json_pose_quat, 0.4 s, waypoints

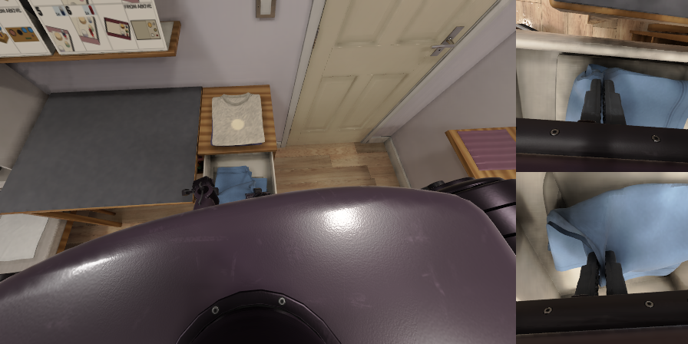R 353 -43 104, 44 12 -89, 6 99 16, 8. L 392 167 104, 10 8 -99, 99 -13 9, 3. Base. Camera 110 -12 984, 38 -8 -92, -20 -98 0
{"right": {"position": [0.353, -0.043, 0.104], "rotation": [0.223, 0.045, 0.971, 0.071], "gripper": 0.008}, "left": {"position": [0.392, 0.167, 0.104], "rotation": [0.005, 0.749, 0.659, 0.062], "gripper": 0.003}, "base": [0.000, 0.000, 0.000]}

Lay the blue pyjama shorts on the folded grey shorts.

{"right": {"position": [0.337, -0.042, 0.091], "rotation": [0.158, 0.052, 0.983, 0.077], "gripper": 0.005}, "left": {"position": [0.379, 0.170, 0.090], "rotation": [-0.007, 0.750, 0.659, 0.048], "gripper": 0.005}}
